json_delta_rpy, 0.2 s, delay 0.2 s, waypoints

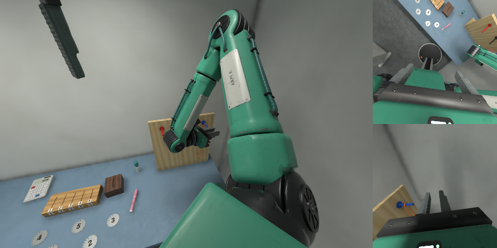R 314 -521 1276, -32 -93 -20, -94 33 -3, 23. L 343 -59 1616, 0 0 -100, 0 -100 0, 110. Camera 111 -69 1657, 52 -63 -58, -77 -64 0

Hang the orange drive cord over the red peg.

{"right": {"position": {"x": 23.1, "y": -7.3, "z": -31.1}, "rotation": {"roll": 10.2, "pitch": -2.2, "yaw": 13.1}, "grip": 0.14}, "left": {"position": {"x": 0.2, "y": -1.2, "z": 0.9}, "rotation": {"roll": 0.0, "pitch": -0.1, "yaw": 0.0}}}
